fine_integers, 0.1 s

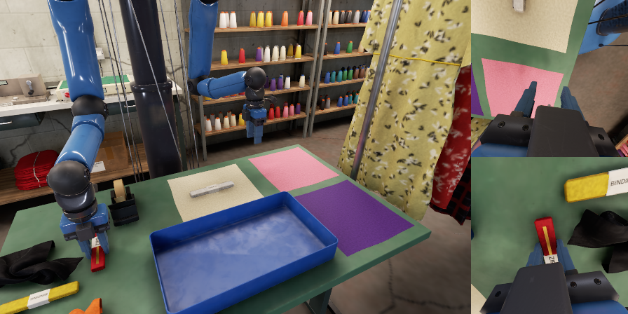R 507 -278 16, -1 0 -100, -2 -100 0, 29. L 282 299 123, 0 0 -100, -100 0 0, 50. Base. Camera 1084 -148 548, -79 36 -49, 42 91 -1
50659,-27844,1559,-31381,362,93,2929,28232,29910,12276,-22177,22224,38,5004,0,0,0

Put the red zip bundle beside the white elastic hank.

50957,-27986,5129,-31384,-49,97,2564,28239,29905,12277,-22177,22225,40,5004,24,-6,-1
